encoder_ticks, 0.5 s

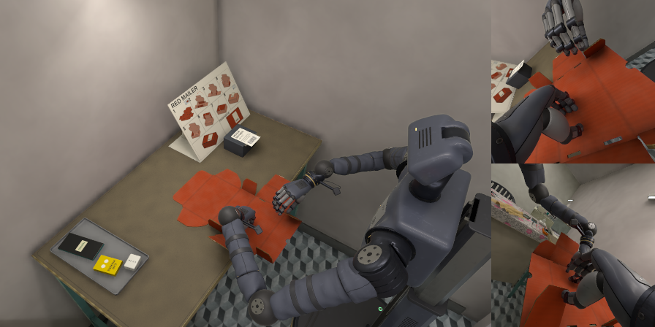R joints 19 43 -45 118 75 -30 -33, 425 -14 898, 22 53 -82, 30 76 57, 45, tips 15 18 124, 21 78 126, 4 78 125, -12 78 122, -27 80 109. L joints 46 32 -53 86 81 -70 -50, 525 97 837, 0 0 -100, -7 100 0, 29, tips 16 -24 124, 21 -65 124, 4 -70 125, -12 -71 122, -27 -73 109. Torso joints 704. Base. Camera 135 765 2019, 36 -59 -73, -84 -54 2
2267,2533,1533,3393,2906,1703,1667,45,15,18,124,21,78,126,4,78,125,-12,78,122,-27,80,109,2574,2414,1443,3025,2966,1248,1480,29,16,-24,124,21,-65,124,4,-70,125,-12,-71,122,-27,-73,109,704,0,0,2048

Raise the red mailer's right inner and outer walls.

2223,2671,1675,3353,3266,1640,1394,47,15,16,124,21,78,126,4,78,125,-12,79,122,-27,80,109,2564,2410,1442,3011,2967,1259,1466,28,15,-26,124,21,-69,125,4,-70,125,-12,-71,122,-27,-73,109,703,0,0,2048
